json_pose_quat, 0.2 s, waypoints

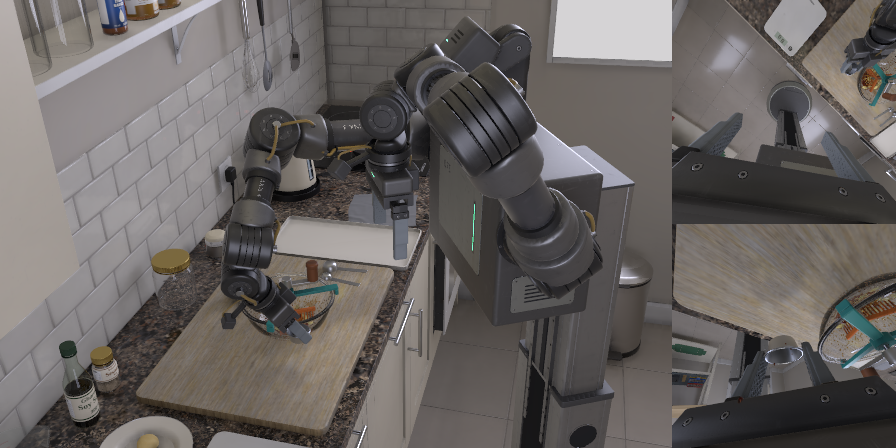R 437 -89 136, -49 -18 -85, 34 -94 1, 48. L 302 138 464, 0 0 -100, 0 -100 0, 110. Base. Camera 578 1158 1063, -16 -86 -48, -98 21 -5
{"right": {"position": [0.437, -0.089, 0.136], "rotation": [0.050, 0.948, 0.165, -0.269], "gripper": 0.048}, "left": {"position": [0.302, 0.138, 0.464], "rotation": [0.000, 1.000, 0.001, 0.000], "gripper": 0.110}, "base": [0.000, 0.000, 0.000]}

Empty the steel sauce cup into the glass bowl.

{"right": {"position": [0.420, -0.052, 0.098], "rotation": [0.029, 0.952, 0.094, -0.289], "gripper": 0.038}}
